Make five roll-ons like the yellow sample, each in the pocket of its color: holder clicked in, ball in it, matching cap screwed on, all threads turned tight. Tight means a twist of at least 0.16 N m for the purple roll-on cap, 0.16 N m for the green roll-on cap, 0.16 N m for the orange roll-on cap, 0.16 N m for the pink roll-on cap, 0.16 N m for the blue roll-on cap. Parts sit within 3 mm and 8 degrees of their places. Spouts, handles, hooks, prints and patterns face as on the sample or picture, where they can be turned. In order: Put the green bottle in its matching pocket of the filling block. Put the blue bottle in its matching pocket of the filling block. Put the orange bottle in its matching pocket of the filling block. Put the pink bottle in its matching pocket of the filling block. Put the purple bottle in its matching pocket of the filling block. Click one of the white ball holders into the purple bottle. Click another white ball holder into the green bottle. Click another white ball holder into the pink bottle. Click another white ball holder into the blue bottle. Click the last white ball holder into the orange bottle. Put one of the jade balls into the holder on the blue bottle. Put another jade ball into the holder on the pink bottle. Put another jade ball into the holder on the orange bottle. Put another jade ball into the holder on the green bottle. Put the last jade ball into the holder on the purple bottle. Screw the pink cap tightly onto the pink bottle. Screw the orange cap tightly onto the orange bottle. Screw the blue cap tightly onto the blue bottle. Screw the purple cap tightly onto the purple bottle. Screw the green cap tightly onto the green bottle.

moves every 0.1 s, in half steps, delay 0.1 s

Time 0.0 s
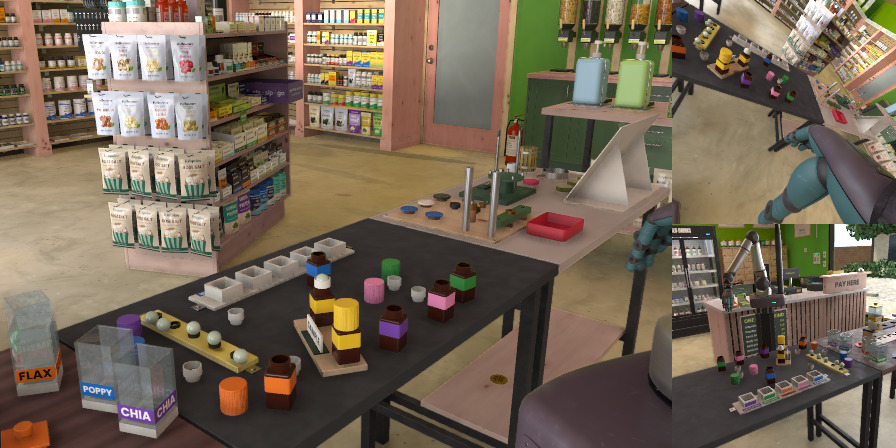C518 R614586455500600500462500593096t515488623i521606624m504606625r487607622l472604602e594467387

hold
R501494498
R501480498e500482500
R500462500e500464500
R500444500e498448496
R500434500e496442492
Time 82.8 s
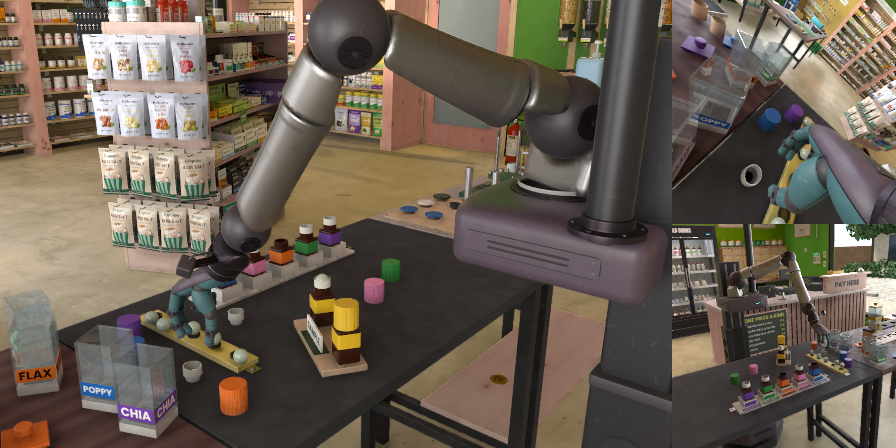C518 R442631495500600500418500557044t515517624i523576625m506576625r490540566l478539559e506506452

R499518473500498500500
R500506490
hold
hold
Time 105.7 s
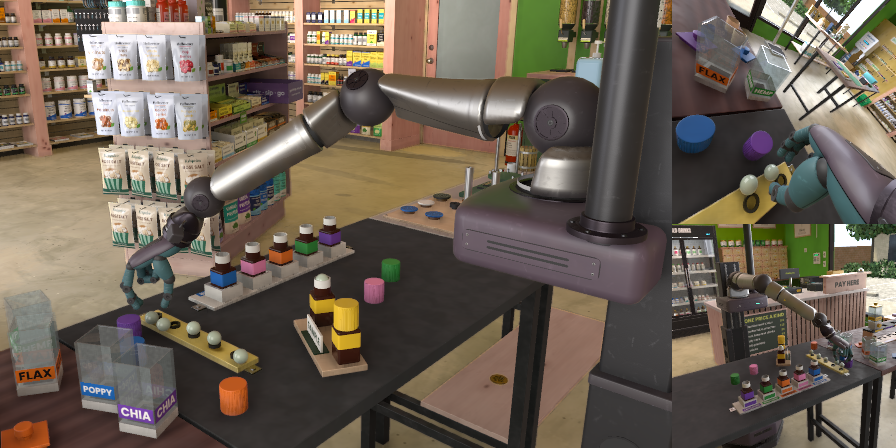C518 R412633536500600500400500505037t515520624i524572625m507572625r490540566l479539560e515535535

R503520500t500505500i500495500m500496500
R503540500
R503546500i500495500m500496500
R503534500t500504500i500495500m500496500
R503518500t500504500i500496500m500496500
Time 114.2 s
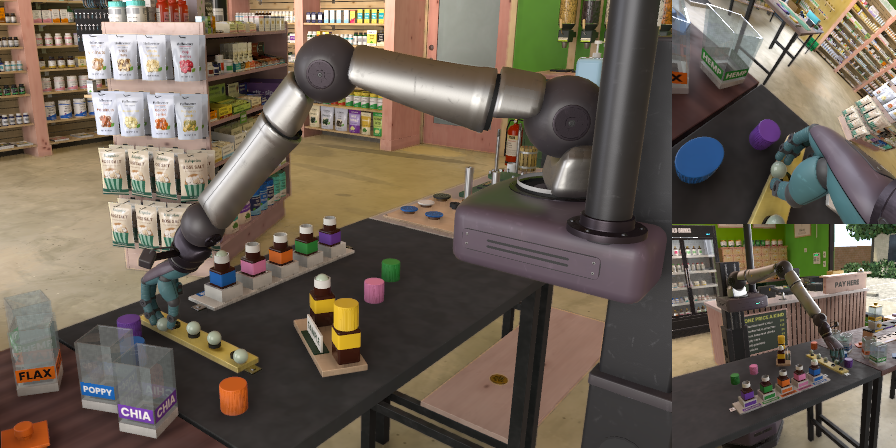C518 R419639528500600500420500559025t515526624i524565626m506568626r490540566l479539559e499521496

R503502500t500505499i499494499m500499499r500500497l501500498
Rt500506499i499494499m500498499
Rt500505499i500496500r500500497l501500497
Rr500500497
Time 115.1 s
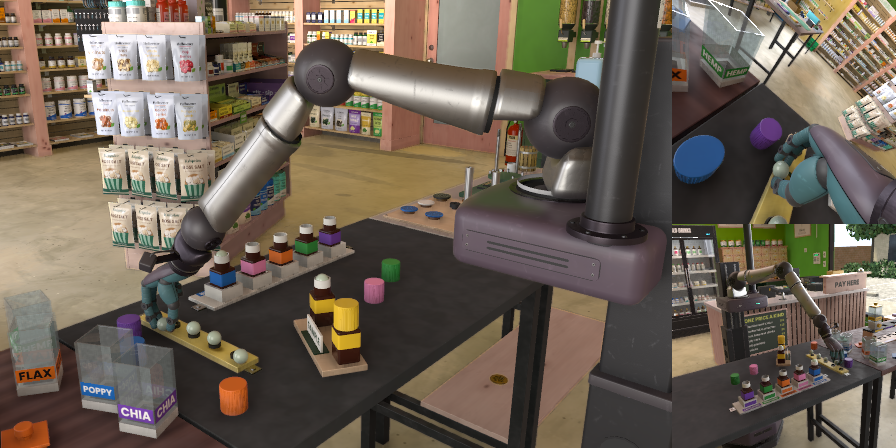C518 R419640528500600500420500559020t515528624i524563626m506564625r490541561l479540555e498522496

Rr500500502
R503500500
Rl500500501
Rm500501500
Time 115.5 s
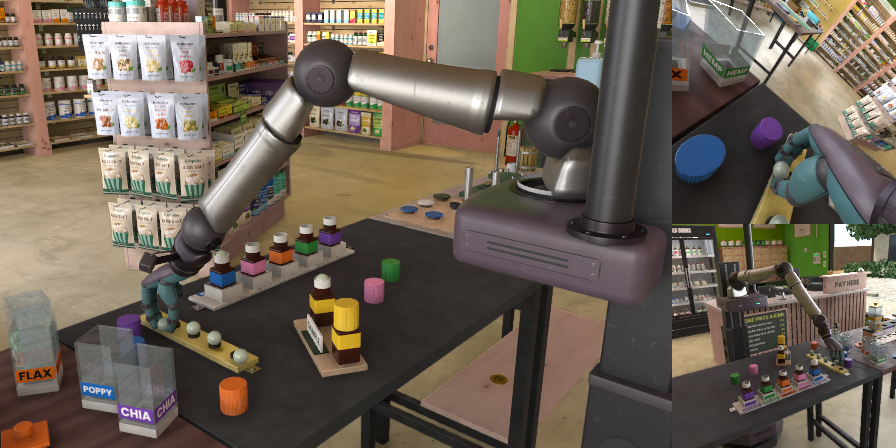C518 R419641528500600500420500559021t515528625i524562626m506564625r490541562l478540556e498522496

Rt500502500r500500501
Rl501499501
hold
Rt500501499r500500501
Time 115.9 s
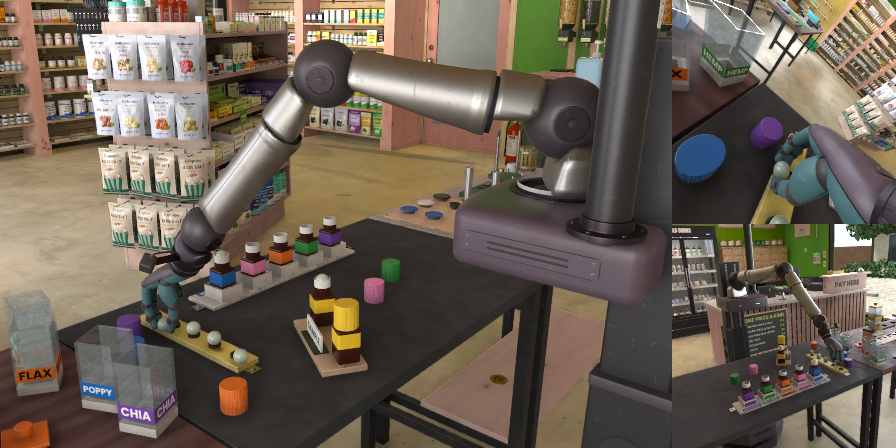C518 R419641528500600500420500559021t515528625i524562626m506565625r490541563l478540557e498522496

Rl500500501
hold
Rt500504499m500499499
Rt500506499i500497499m500498499r500500499l500500499
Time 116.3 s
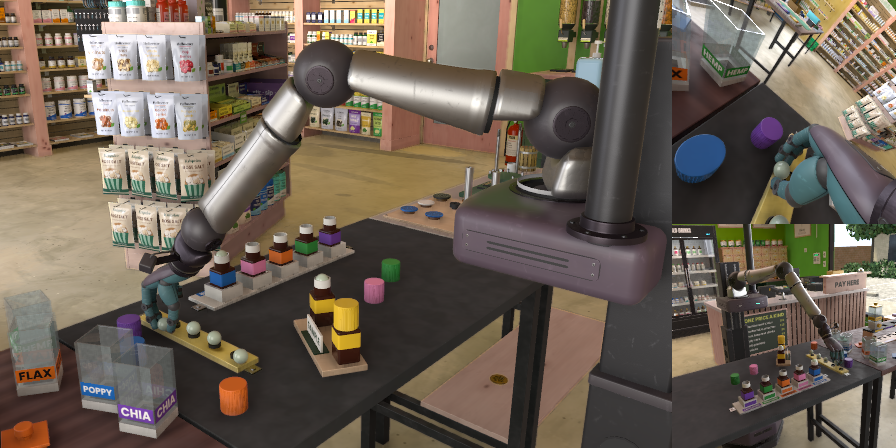C518 R419641528500600500420500559021t515527624i524562626m506565625r490541564l479539558e498522496

Rr500500498l500501498
Rt501505499r500500497
Rl500501498
Rr500501498
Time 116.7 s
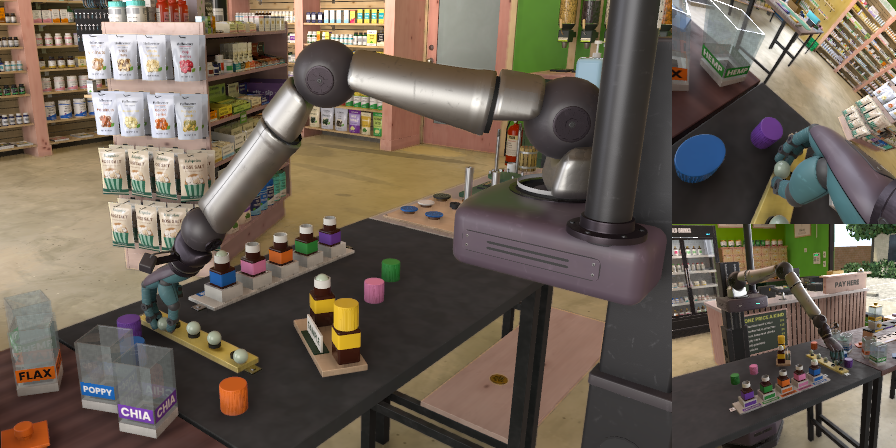C518 R419641528500600500420500559020t515529624i524562625m506564625r490541563l478540557e498522496

R503496500
hold
hold
hold
R511474514
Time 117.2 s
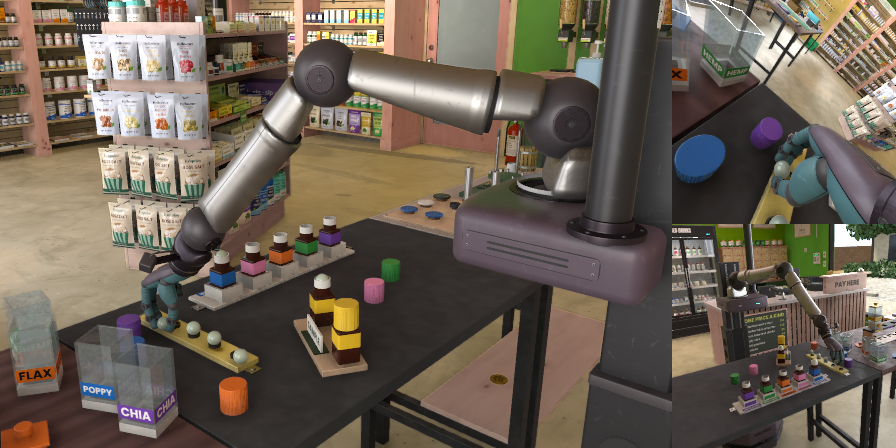C518 R419641528500600500420500559020t515529624i524562625m506564625r490541561l478540555e498522496

R522448531500502500500
R536428558
R549422576
R557420591500502500500
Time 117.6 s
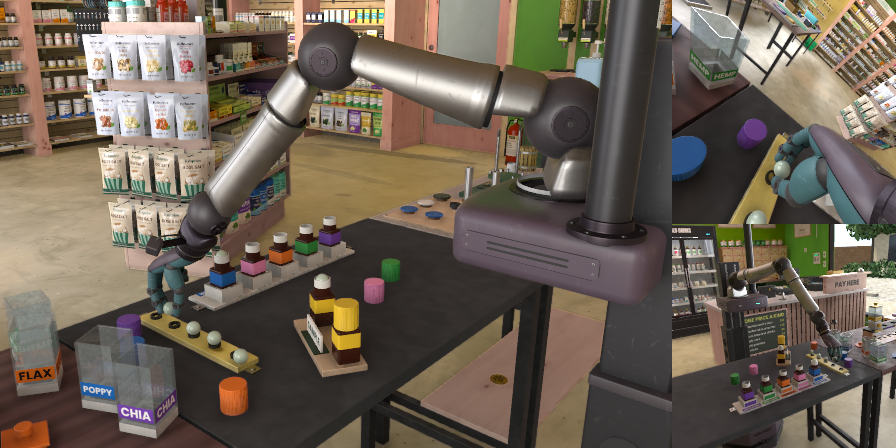C518 R421635532500600500420500560020t515529624i524562625m506564625r490541561l478540555e500516498

R561420596500504500500
R563420600
R565424600
R566426603500502500500
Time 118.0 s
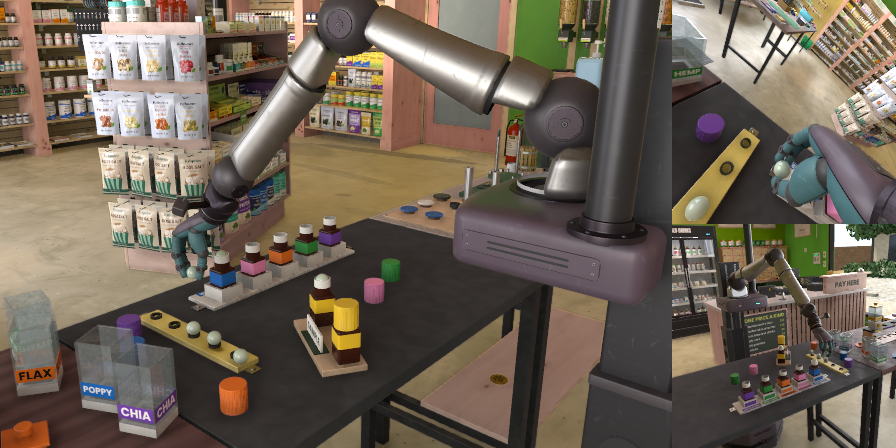C518 R431621549500600501421500561020t515529624i524562625m506564625r490541561l478540555e507504508

R566434603
R568452610500504500500
R570474614
R573498616499504502500
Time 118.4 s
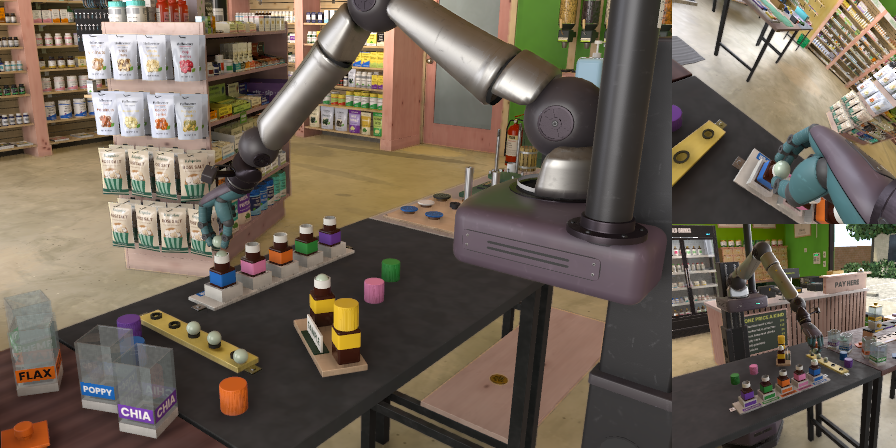C518 R440612564500600501422500562020t515529624i524562625m506564625r490541561l478540555e518496523

R570516614e571530602
R562526597499504502500
R549528579
R533530548500502500500
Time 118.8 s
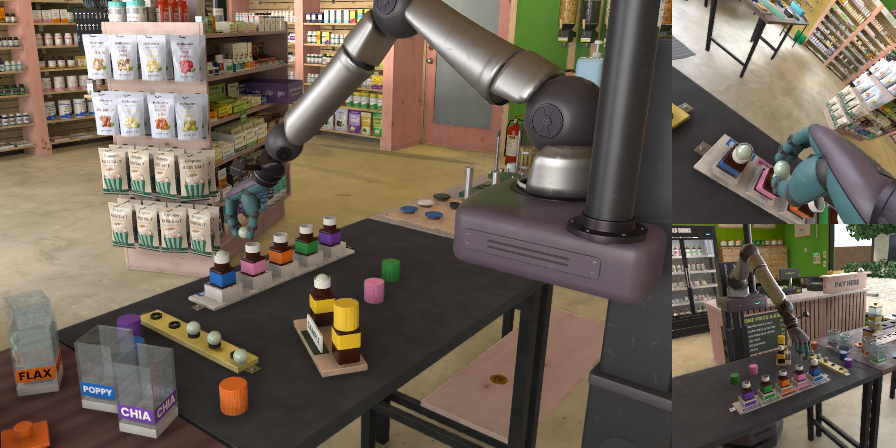C518 R452614584500600500423500564020t515529624i524562625m506564625r490541561l478540555e529498538

R518530525
R506522508
hold
hold
